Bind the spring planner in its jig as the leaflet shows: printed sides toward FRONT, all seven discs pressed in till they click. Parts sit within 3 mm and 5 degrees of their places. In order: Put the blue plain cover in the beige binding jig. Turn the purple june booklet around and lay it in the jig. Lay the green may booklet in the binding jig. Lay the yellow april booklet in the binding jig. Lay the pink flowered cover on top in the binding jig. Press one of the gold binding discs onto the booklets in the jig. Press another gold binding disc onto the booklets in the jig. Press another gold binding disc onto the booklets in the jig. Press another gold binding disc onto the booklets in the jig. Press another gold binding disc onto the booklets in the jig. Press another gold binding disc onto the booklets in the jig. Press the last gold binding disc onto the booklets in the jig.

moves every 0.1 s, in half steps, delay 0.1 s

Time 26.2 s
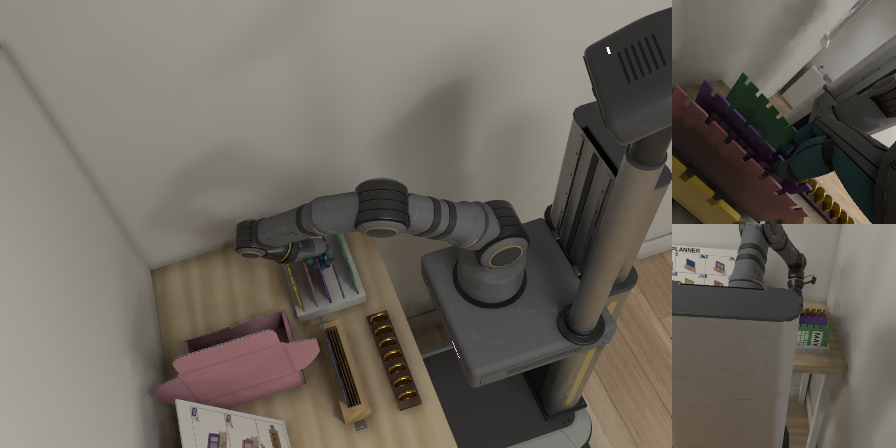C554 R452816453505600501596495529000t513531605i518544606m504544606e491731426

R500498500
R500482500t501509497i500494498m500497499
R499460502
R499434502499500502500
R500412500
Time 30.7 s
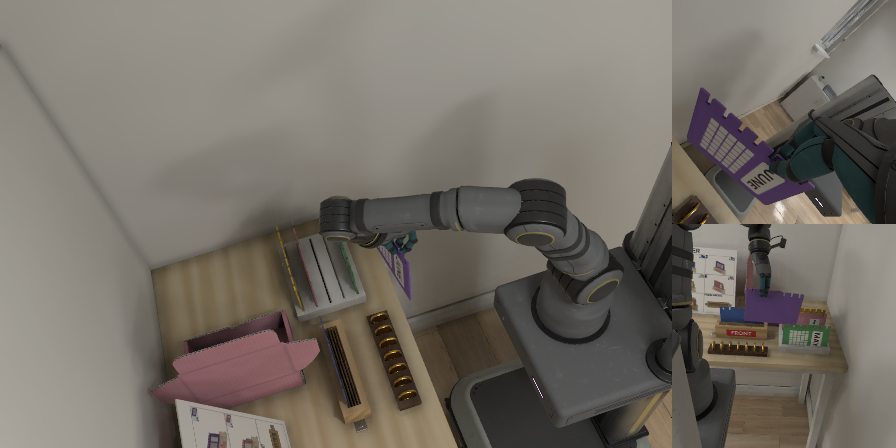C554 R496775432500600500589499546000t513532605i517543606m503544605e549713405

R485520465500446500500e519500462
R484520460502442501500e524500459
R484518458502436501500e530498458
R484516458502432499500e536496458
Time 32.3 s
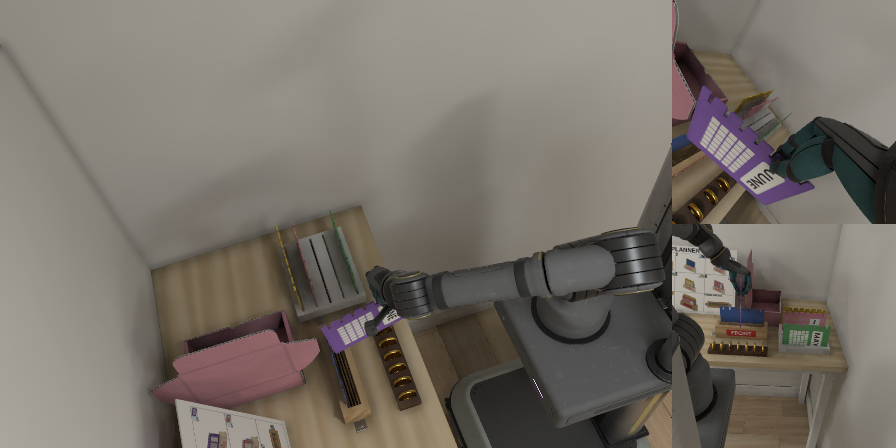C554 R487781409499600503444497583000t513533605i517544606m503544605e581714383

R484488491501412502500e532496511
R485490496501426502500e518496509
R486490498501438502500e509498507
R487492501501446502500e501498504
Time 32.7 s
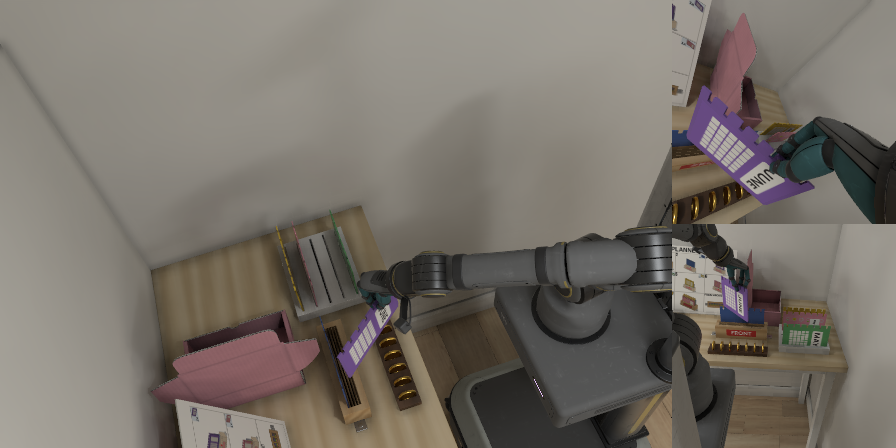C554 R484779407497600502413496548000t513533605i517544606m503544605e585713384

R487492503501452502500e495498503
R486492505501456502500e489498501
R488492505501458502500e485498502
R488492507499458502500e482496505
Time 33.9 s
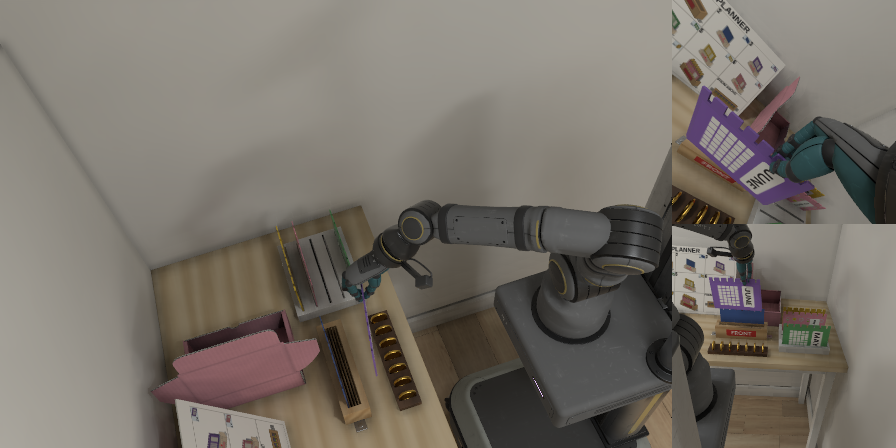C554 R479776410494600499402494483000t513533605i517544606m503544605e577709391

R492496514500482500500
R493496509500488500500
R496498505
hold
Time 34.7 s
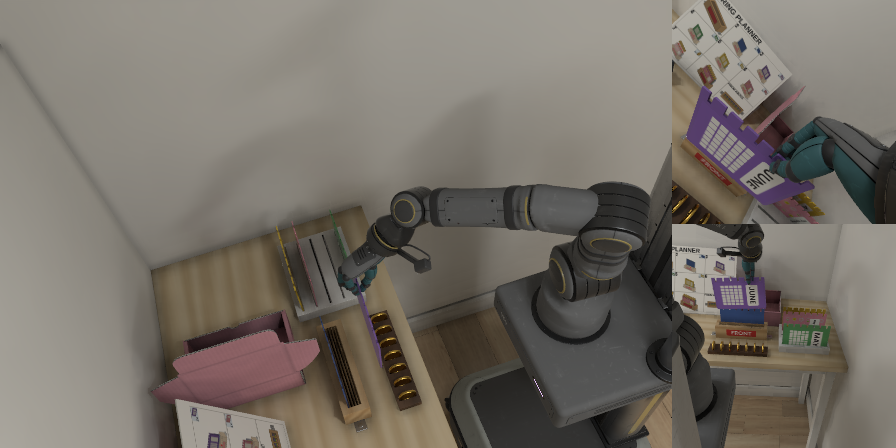C554 R476775413494600497404494471000t513533605i517544606m503544605e572706403

R444520499479498494500e461508697
R442526499480498497500
R443542497480498497500
R452576495486498496500
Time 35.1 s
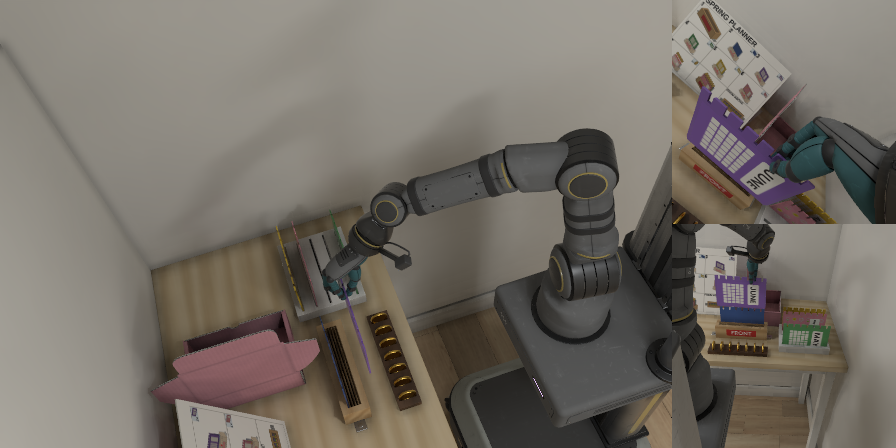C554 R468778412499599486405494471000t513533605i517544606m503544605e565709431

R460602493490498497500
R465606492
R465594490
R469572492
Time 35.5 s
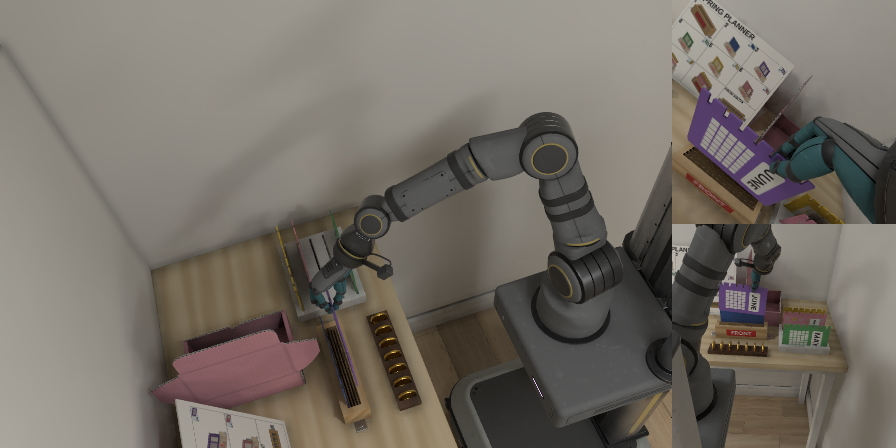C554 R462793411500598480405494470000t513533605i517544606m503544605e554716441

R475550493
R485530496
hold
hold
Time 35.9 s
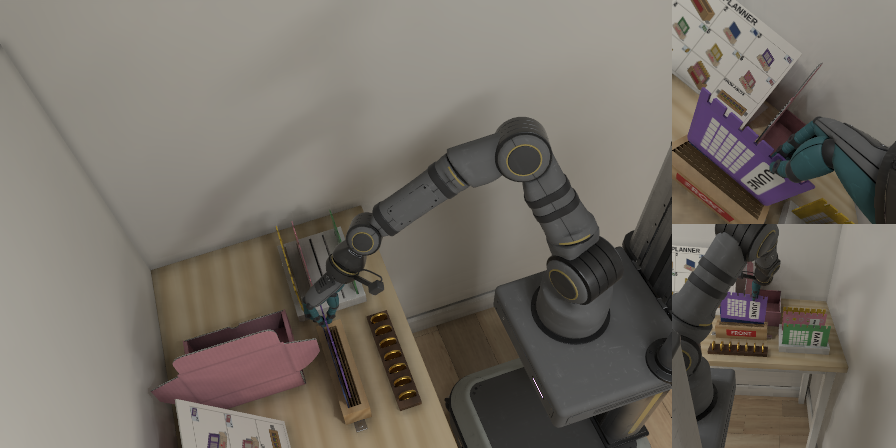C554 R458801410500598480405494470000t513533605i517544606m503544605e549719443

hold
R500500500
hold
hold
hold
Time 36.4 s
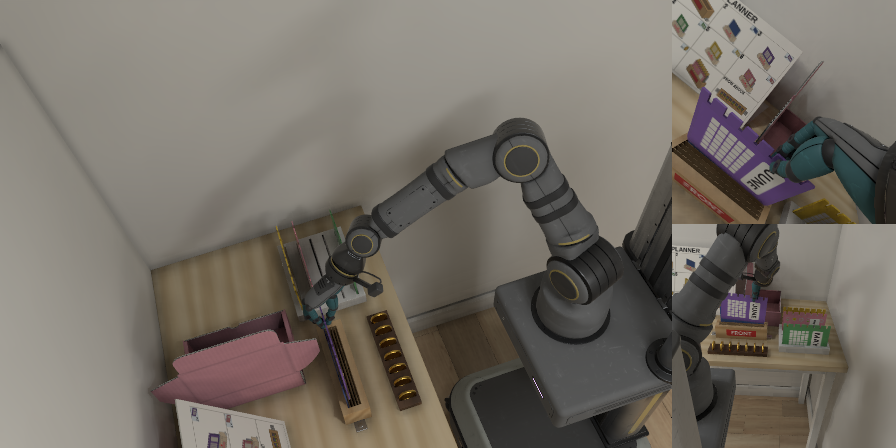C554 R458801410500598480405494470000t513533605i517544606m503544605e549719443

hold
R500502500499500498500
R500506500497500497500
R500512500
R498518501
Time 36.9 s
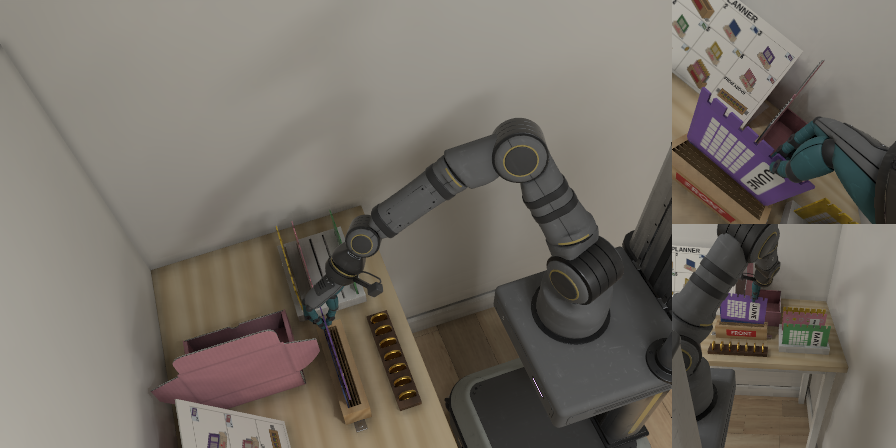C554 R458802410501598479405495470000t513533605i517544606m503544605e549720443

R498516501
hold
R500504500
hold
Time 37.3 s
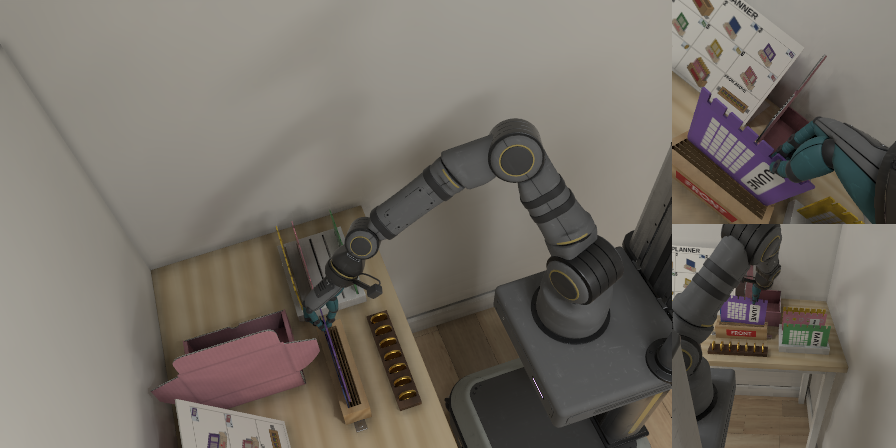C554 R458804410501598479405495470000t513533605i517544606m503544605e548721444

hold
R500500500
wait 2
R500506500
R500512500
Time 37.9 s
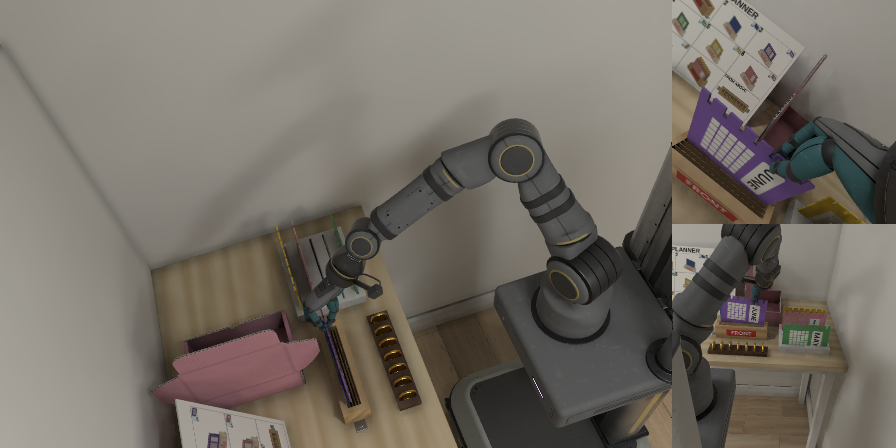C554 R458804410501598479405495470000t513533605i517544606m503544605e548721444

R501518498
R501520496502500501500
R500520492508500502500
R503516488512500503500
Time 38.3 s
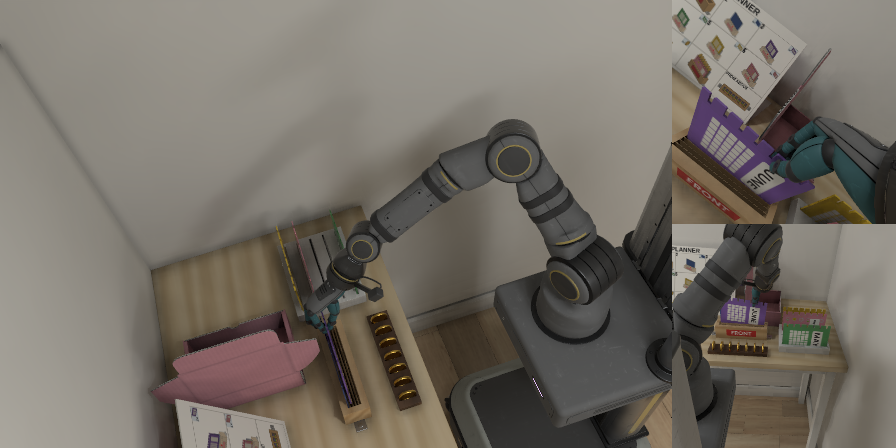C554 R458808410501598480405495470000t513533605i517544606m503544605e546722444

R504514486514500504500
R503512488512500503500
R502510492
R501508496
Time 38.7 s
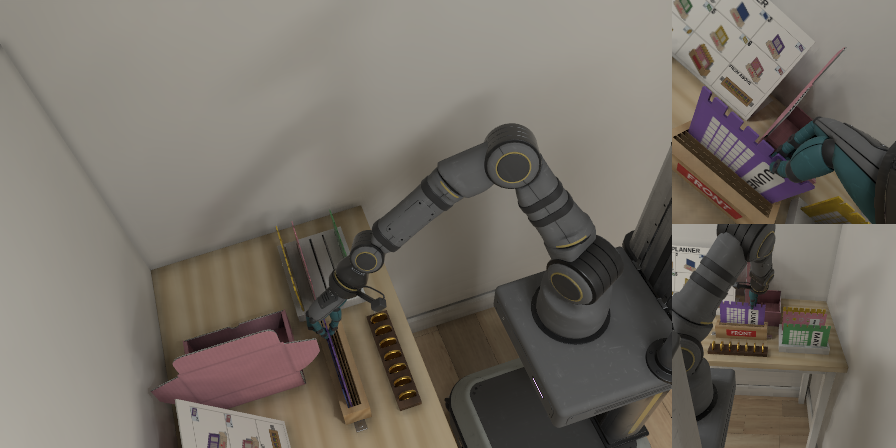C554 R458810408499599486405495470000t513533605i517544606m503544605e545720440

hold
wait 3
Rt501507498i500495499m500499500
R498498499t500502500i500498500
Rt500499500i500501500m500501500
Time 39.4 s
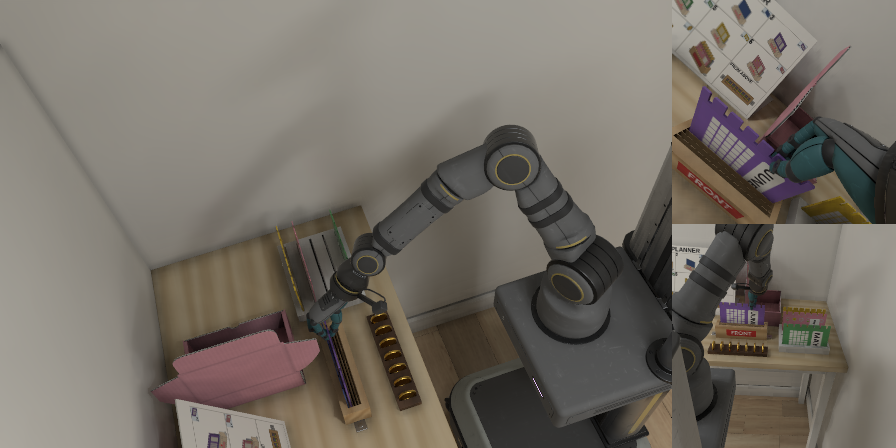C554 R459810408499599487405495470000t513533605i517544606m503544605e545720440

Rt500499500
Rt500499500i500503500m500503500
R499496502t500498499i500507501m500503500
R501484513t500495499i500511500m500506500
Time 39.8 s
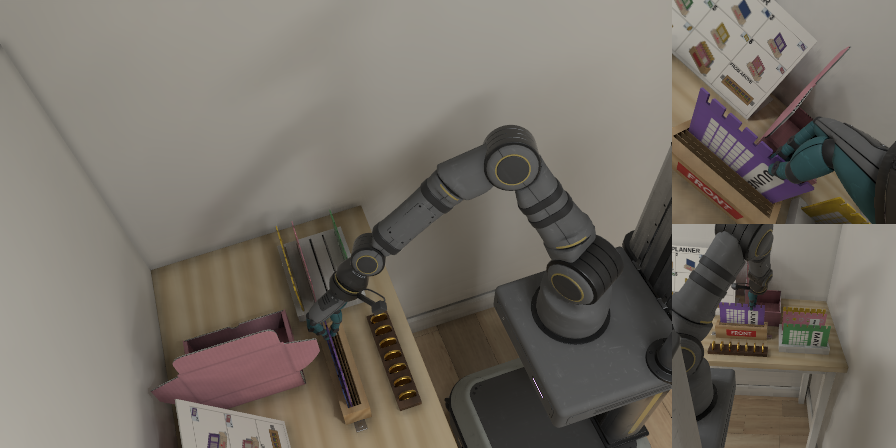C554 R458810408499599487405495470002t513530605i517544606m503546605e545720440

R502472532501500502500i500511499m500506500
R503470563503500503500t500498500i500506498m500504500
R507476595505500504500i500501499
R507484618506502502500e533506544
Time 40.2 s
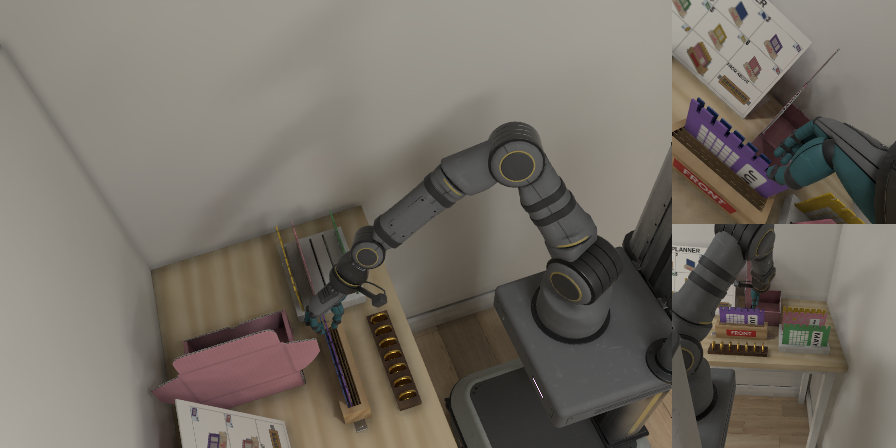C554 R459806413498599488405494470014t513526605i517553605m503552605e549719443

R508490631506502502500e532512548
R509492635508502502500e530516548
R508494637e530520550
R508494637507500504500e528524549
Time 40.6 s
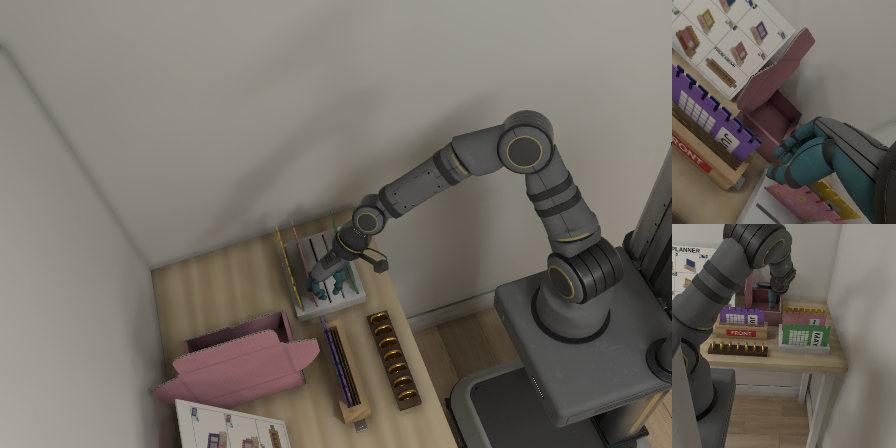C554 R460805434497600491405494470013t513526605i517552605m503552605e554722451

R508494637507500504500
R508494637507500504500
R509494635508502502500
R509498625506502502500
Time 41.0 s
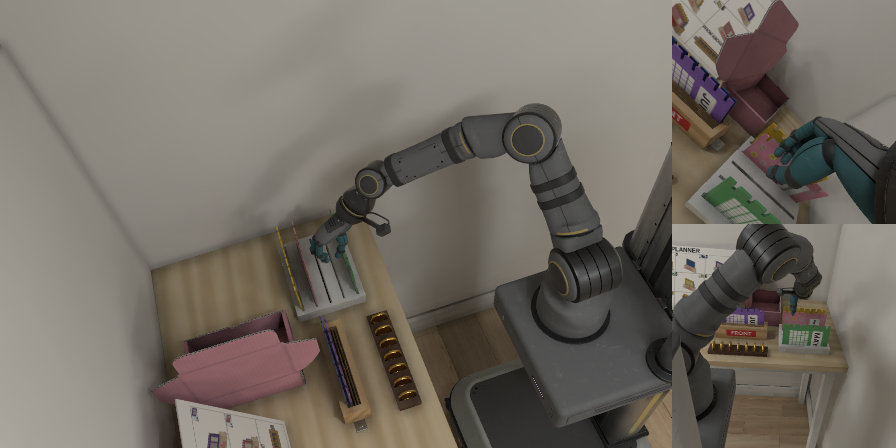C554 R461804453495600494405493470013t513526605i517552605m503552605e557725456

R508504608506502502500
R505512580
R504516555504500501500
R500514529
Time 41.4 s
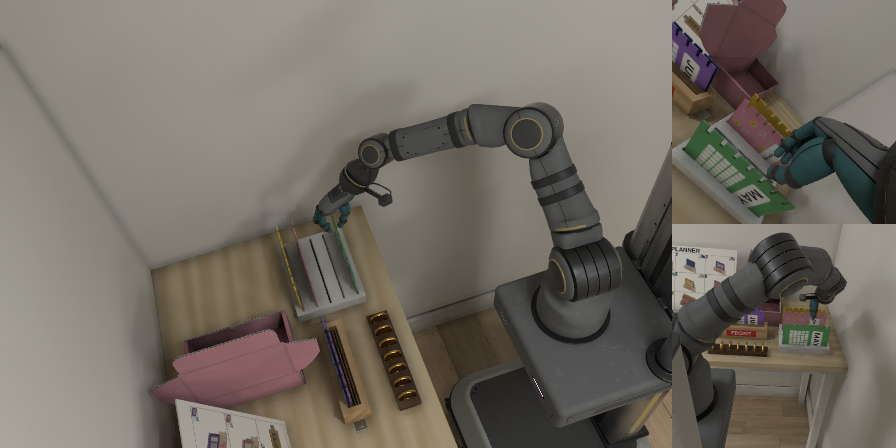C554 R462804471494600497405493471013t513526605i517552605m503552605e559730462

hold
R499504504
hold
hold
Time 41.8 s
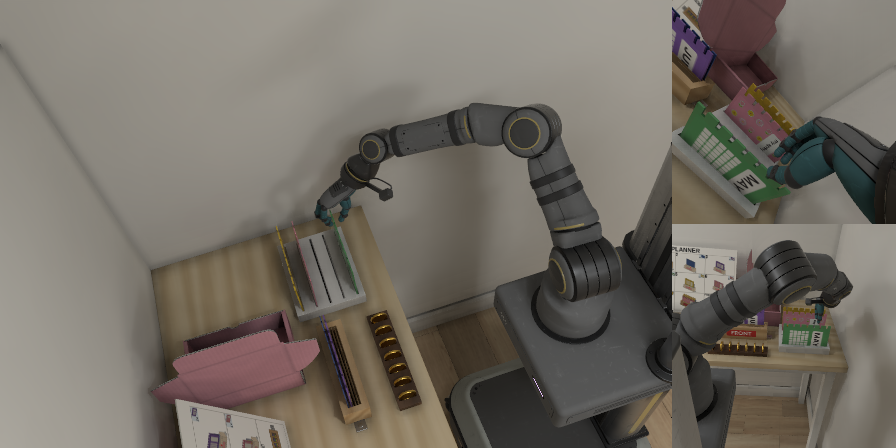C554 R462806475494600498405493470013t513526605i517552605m503552605e559732464

hold
hold
hold
R501498498
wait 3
R496514499
R494530498500502500500
R494540498
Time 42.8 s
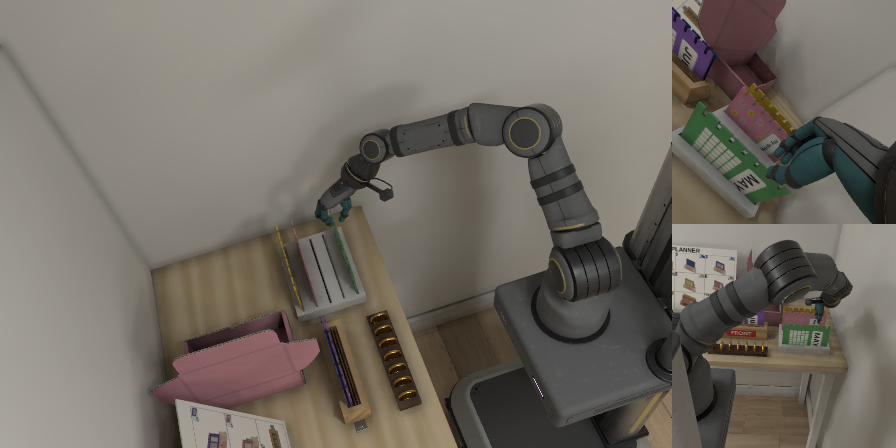C554 R462807474493600498405493471013t513526605i517552605m503552605e558733464

R496542499
R498540499
R498536499t500504500i501498500m500498500
R498526499t500506500i501496500m500495500
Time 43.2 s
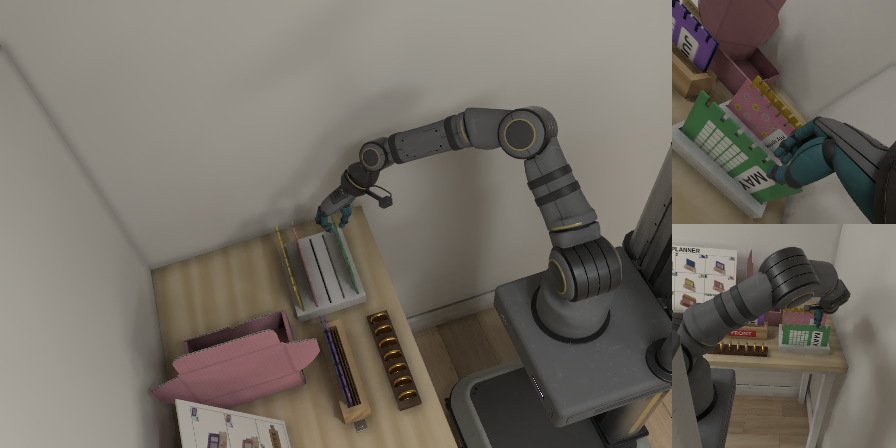C554 R462813474494600498404493471012t513527605i517552605m503552605e557736466

Rt500506500i500496500
Rt500506500i500495500m500495500
Rt500506500i500495500m500495500
Rt500503500i500495500m500495500
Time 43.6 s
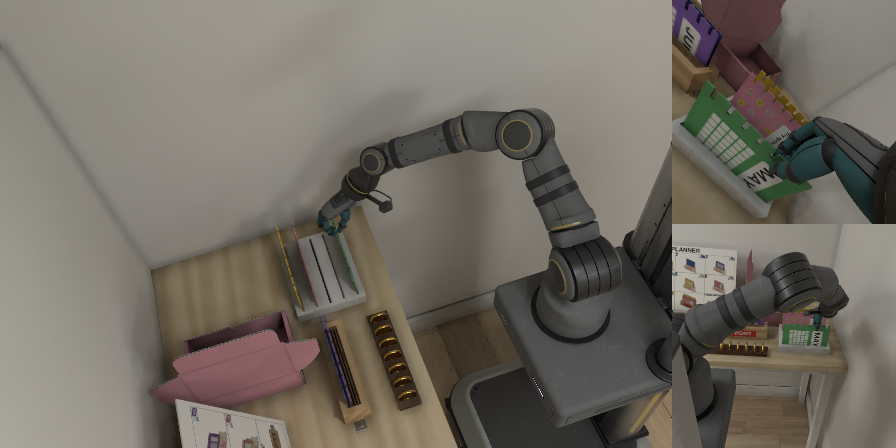C554 R462816474493600498404493471001t513533605i518547605m503547605e557737466

Rt500503499i500497500m500499500
Rt501508497i499497498m500499498
R500498500t501512495i499496497m500498497
R500480500t501511496m500497498
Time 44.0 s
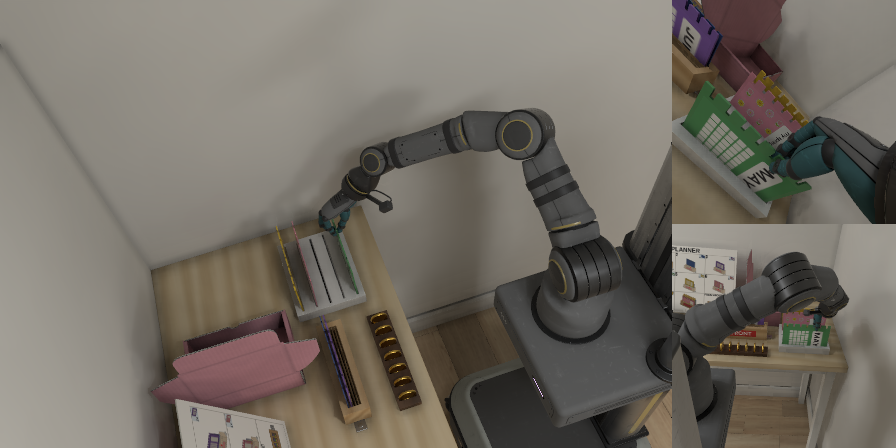C554 R462816474493600498404493471000t513534605i518546606m503546605e557737466

R500452500i500494498m501495499e505472483
R499418498
R499392498
R499374498
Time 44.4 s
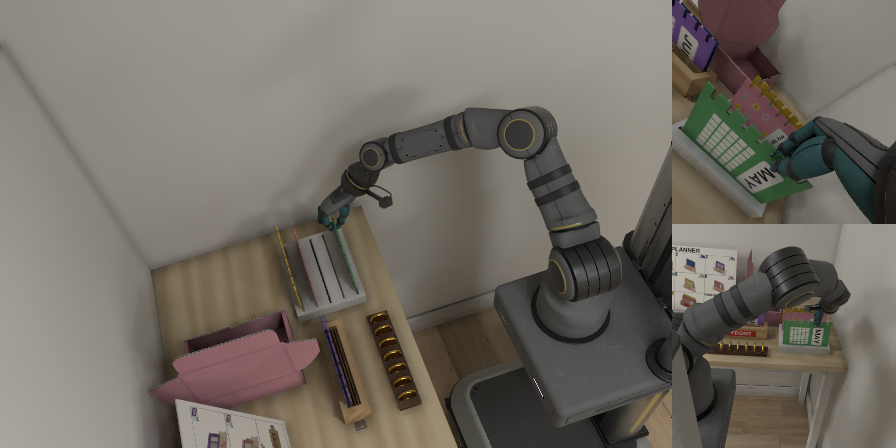C554 R462810475493600498404493471000t513535605i518546605m504546606e557734465

R500366500
R500382500
R499406498
R499442498
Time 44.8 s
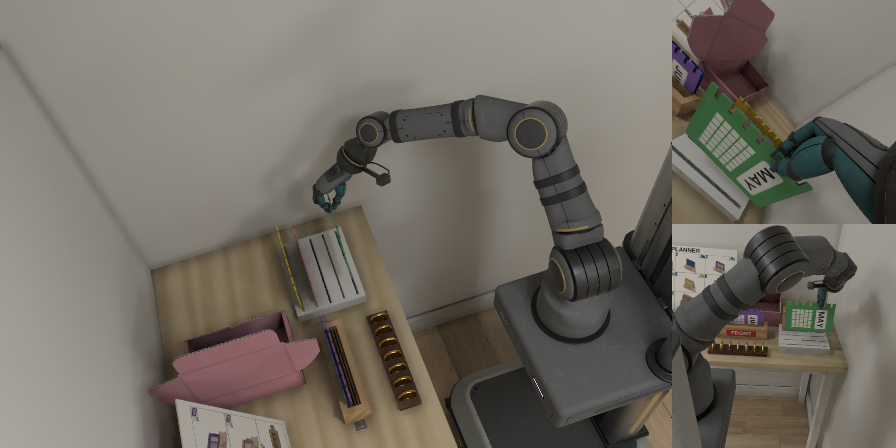C554 R462789475493600498404493471000t513535605i518546605m504545606e560725458

hold
hold
R500496500
hold
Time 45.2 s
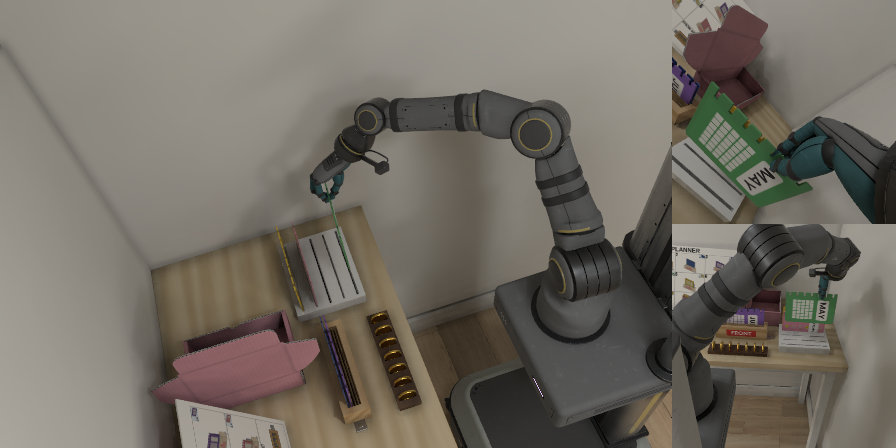C554 R462783474493600498404493471000t513534605i518546605m504545606e561724458

hold
hold
R498500479498500499500
R496500455496498501500
R495500420492496500500e504478476
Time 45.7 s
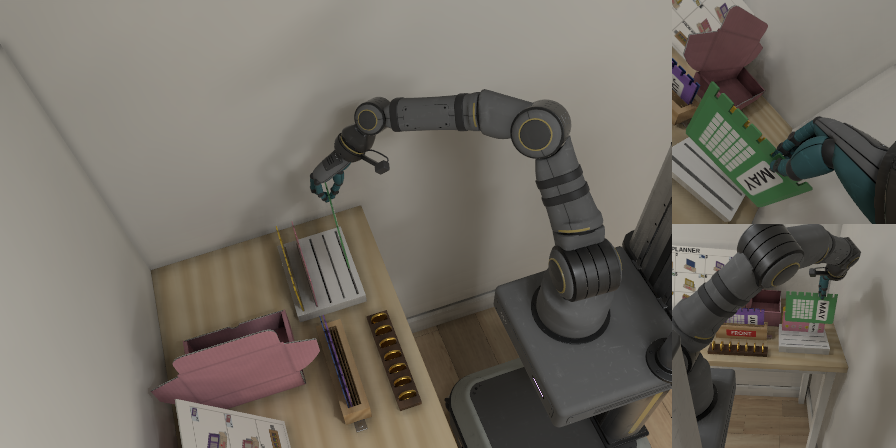C554 R462783473493600498404493471000t513534605i518546605m504545606e561724457

R494500395490494499500e504474470
R493498376487494501500e503472466
R493500367487494501500
R496500364487494501500
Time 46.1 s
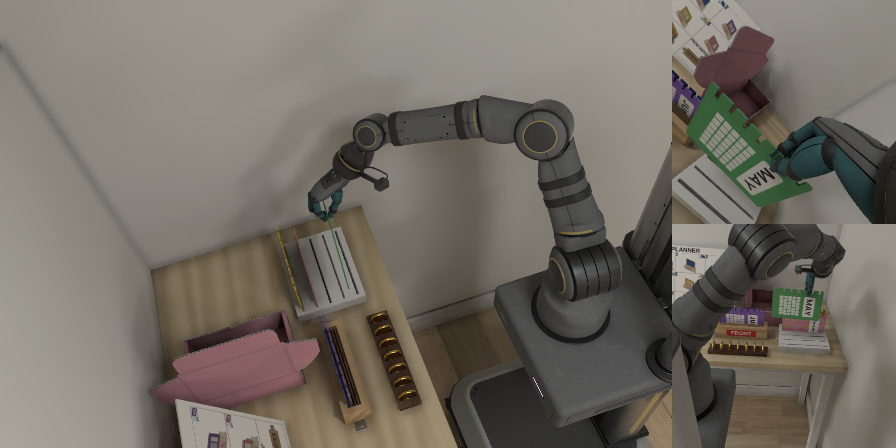C554 R461783460493600493405492469000t513534605i518546605m504545606e561721453

R498500363488494499500
R505500362490494499500
R513502362492496500500
R523506365
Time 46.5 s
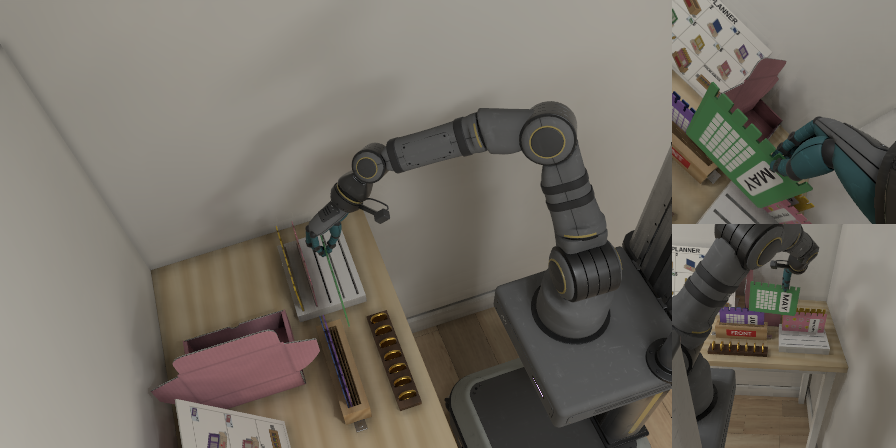C554 R461783435494599486406489467000t513534605i518546605m504545606e562716447

R529514371
R521540392
R506566419
R487580449
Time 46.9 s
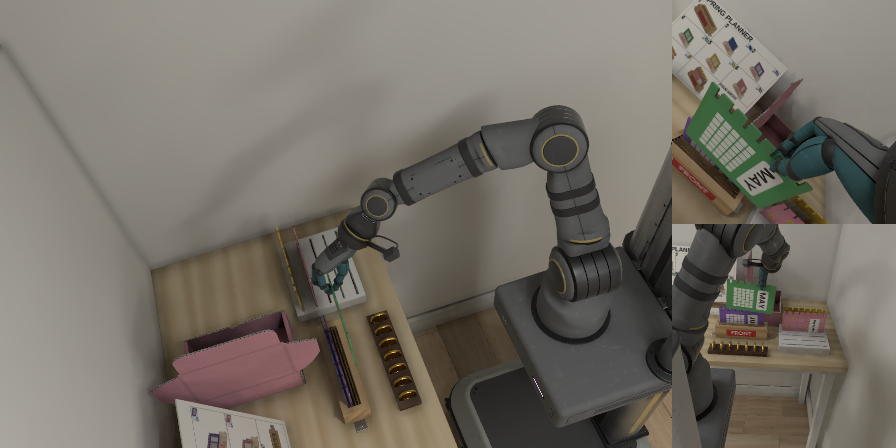C554 R464785418493599485406489467000t513534605i518546605m504545606e563713441

R475576470
R474562482
R478546490
R485528494
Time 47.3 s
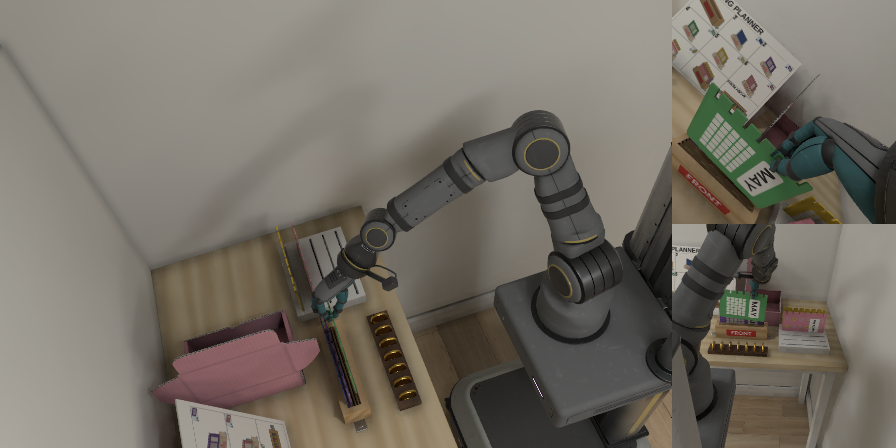C554 R461798411494599484406489466000t513534605i518546605m504545606e554717443

hold
Rm500496497
hold
hold
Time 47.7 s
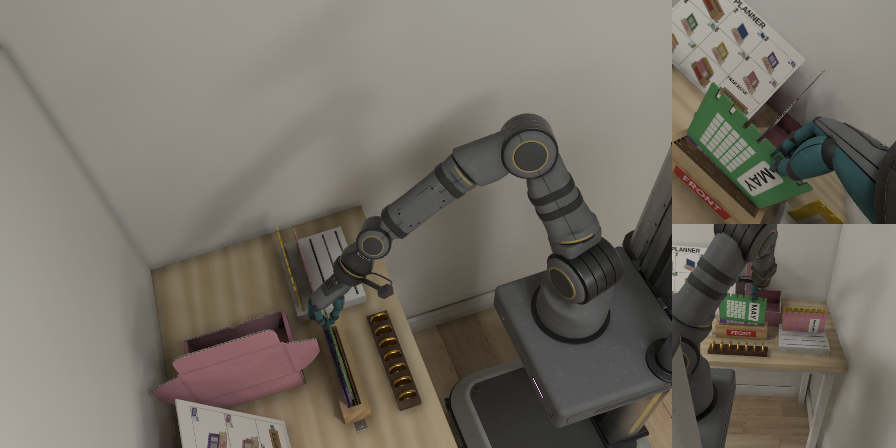C554 R460801410494599485406489466000t513534605i518546605m504545605e552718443

hold
hold
R498500499
R498502499498500499500
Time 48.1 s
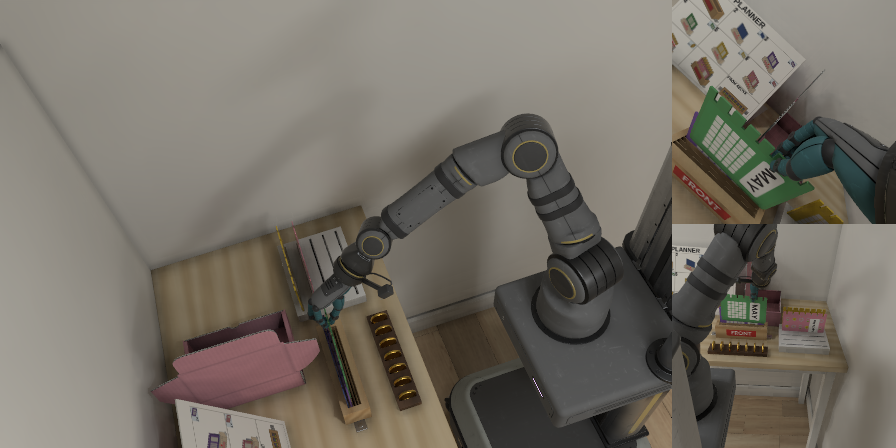C554 R460801410494599485406489466000t513534605i518546605m504545605e552718443

R498504501493496496500
R497504503485494494500
R499506504
R499508502490496497500
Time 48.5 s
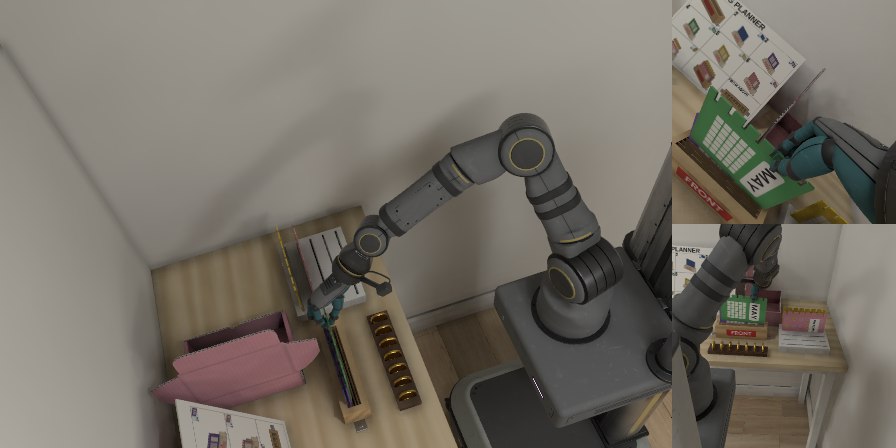C554 R460802410496598479407489465000t513534605i518546605m504545605e551721447

R500512500
R500516500
hold
R500508500
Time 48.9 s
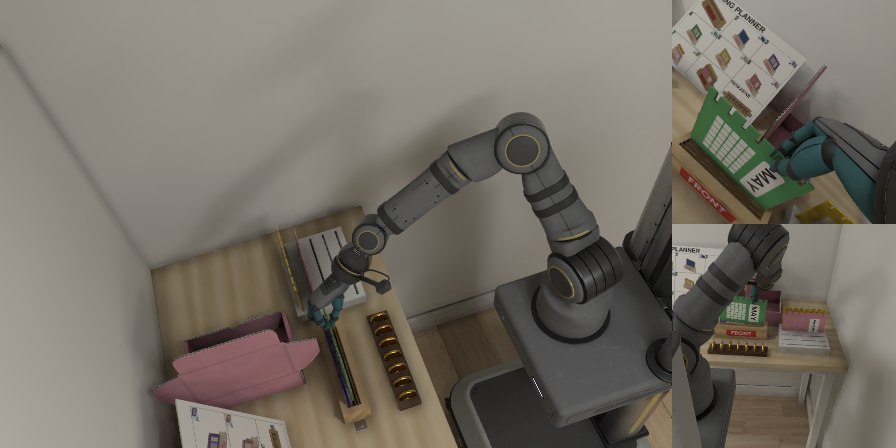C554 R460803410497597478407489464000t513534605i518546605m504545605e551722449

hold
R498502499
hold
hold
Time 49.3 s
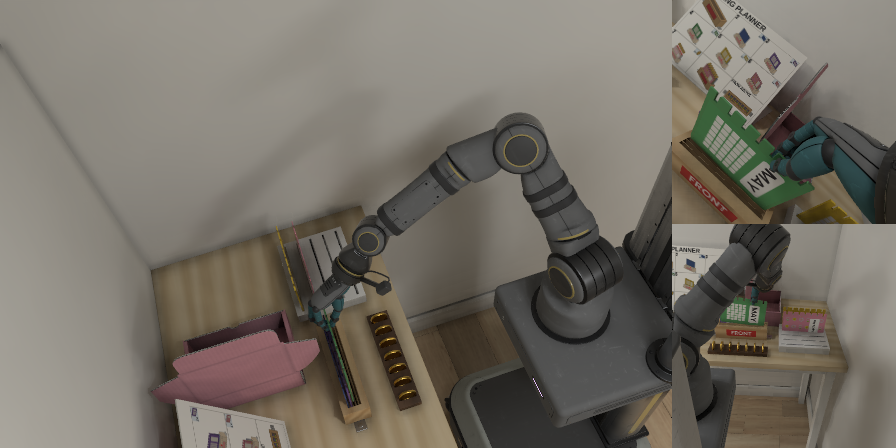C554 R460804410497597478407489464000t513534605i518546605m504545605e550723449

hold
R500506500
R500512500499500498500
R501518498501500498500
R499520496502500499500
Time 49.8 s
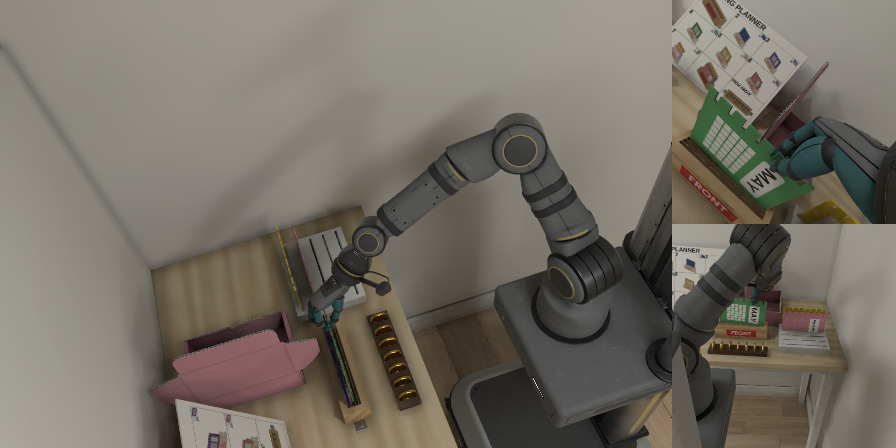C554 R460805410497597477407489464000t513534605i518546605m504545605e549723449

R500520492508500502500
R503518488512500503500t500509497i499493497m500497499
R503516488512500503500
R503514488512500503500
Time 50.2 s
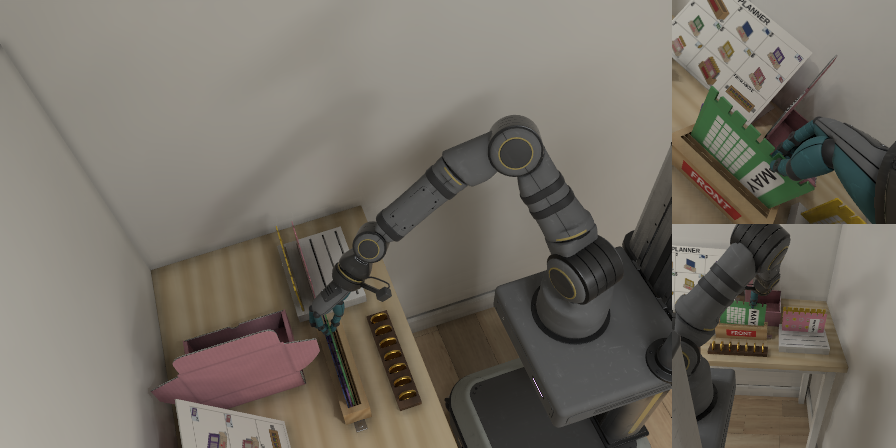C554 R460808409497598480407490464000t513534605i518546605m504545605e548723448

R502512492
hold
R501504498
hold
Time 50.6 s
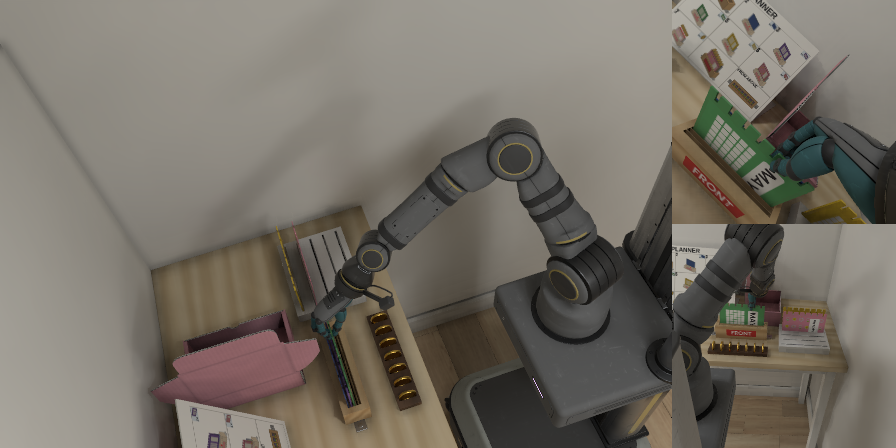C554 R460810408496599485407490464000t513534605i518546605m504545605e547722445

hold
hold
R498500499t500505499i500497499m500499500
Rt500501500i500500501m500500501
Rt500499500i500501500m500501500
